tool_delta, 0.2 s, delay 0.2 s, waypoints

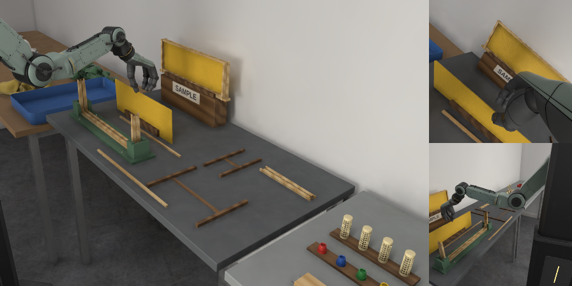R -276 610 1667, 1 100 1, 69 -2 72, 22, tips 20 36 149, 27 77 150, 5 77 150, -16 77 145. Base. Camera 779, 2 46 89, 100 -4 0

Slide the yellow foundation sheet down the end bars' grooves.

R500499545500500500499t500500500i500499500m500499500r500500500 B500500500
